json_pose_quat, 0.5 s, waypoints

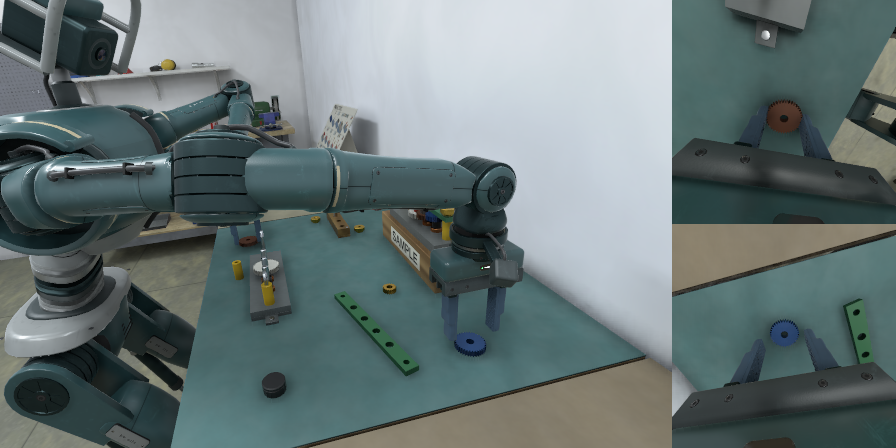R 598 -388 38, 0 0 -100, -100 1 0, 55. L 281 110 23, 0 0 -100, -100 0 0, 44. Base. Camera 342 -775 384, 17 91 -37, 97 -22 -8
{"right": {"position": [0.598, -0.388, 0.038], "rotation": [0.002, 0.705, -0.709, 0.000], "gripper": 0.055}, "left": {"position": [0.281, 0.110, 0.023], "rotation": [0.000, -0.707, 0.708, 0.000], "gripper": 0.044}, "base": [0.000, 0.000, 0.000]}

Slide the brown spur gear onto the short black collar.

{"left": {"position": [0.291, 0.056, 0.105], "rotation": [0.001, -0.706, 0.708, -0.001], "gripper": 0.034}}
